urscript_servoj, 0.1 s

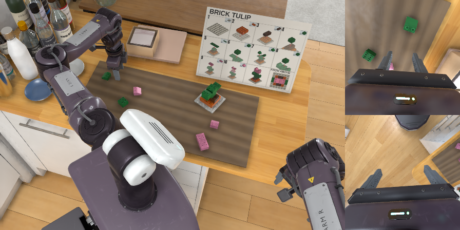R joints -23 146 46 119 -66 45 163, 407 -175 323, 0 0 -100, 0 100 0, 110. L joints 106 97 -115 73 -81 1 25, 308 656 78, 0 -1 -100, 67 74 -1, 52. Torso joints 830. Base. Camera -20 -232 1176, 30 45 -84, 83 -56 0
servoj([-0.4056, 2.5447, 0.7993, 2.0688, -1.1593, 0.7937, 2.8379]) # right
rq_move(0) # right
servoj([1.8513, 1.6920, -2.0019, 1.2770, -1.4150, 0.0231, 0.4277]) # left
rq_move(135) # left
set_torso([0.830])
set_base([0.000, 0.000, 0.0000])

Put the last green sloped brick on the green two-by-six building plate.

servoj([-0.4061, 2.5451, 0.7987, 2.0676, -1.1594, 0.7934, 2.8365]) # right
servoj([1.8103, 1.7146, -1.9722, 1.1439, -1.4011, 0.0404, 0.1343]) # left
set_base([0.000, 0.000, -0.0003])
